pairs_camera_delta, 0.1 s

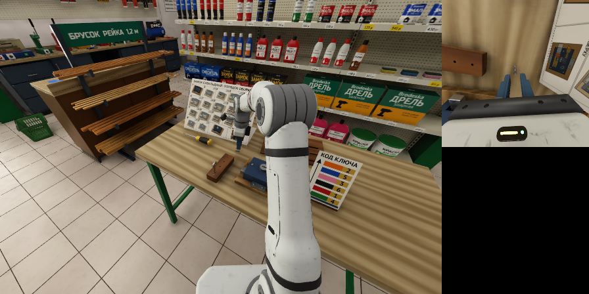R 93 -9 822, 0 76 65, 28 -62 73, 21. Base. Camera 563, 0 -77 -64

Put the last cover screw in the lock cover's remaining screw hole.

position x=+3 y=-1 z=-2 rotation rx=-0.1 ry=+0.0 rz=+0.0
